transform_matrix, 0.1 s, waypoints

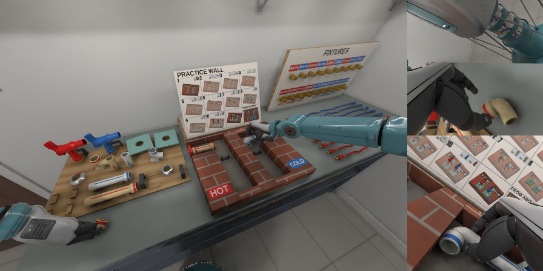R 632 -225 43, 10 23 -97, 92 35 18, 12, tips 16 28 124, 15 64 126, 7 45 63. L 257 322 63, 34 -3 -94, 19 98 4, 29, tips 15 -17 124, 15 -77 125, 6 -44 74. Base. Head 0 43. Camera 154 0 509, 73 0 -68, 0 -100 0
right matrix: -0.377 0.920 0.105 0.632 0.910 0.348 0.225 -0.225 0.171 0.180 -0.969 0.043; gripper: 0.012; thumb: 0.016 0.028 0.124; index: 0.015 0.064 0.126; middle: 0.007 0.045 0.063
left matrix: -0.920 0.192 0.341 0.257 0.194 0.981 -0.027 0.322 -0.340 0.041 -0.940 0.063; gripper: 0.029; thumb: 0.015 -0.017 0.124; index: 0.015 -0.077 0.125; middle: 0.006 -0.044 0.074
base: 0.000 0.000 0.000
head: -0.002 0.751

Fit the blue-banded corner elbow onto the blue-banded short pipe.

right matrix: -0.377 0.920 0.106 0.634 0.910 0.347 0.225 -0.231 0.170 0.182 -0.968 0.037; gripper: 0.000; thumb: 0.017 0.038 0.121; index: 0.016 0.053 0.122
left matrix: -0.923 0.192 0.333 0.257 0.197 0.980 -0.019 0.322 -0.330 0.048 -0.943 0.063; thumb: 0.015 -0.016 0.124; index: 0.015 -0.076 0.125; middle: 0.006 -0.043 0.074
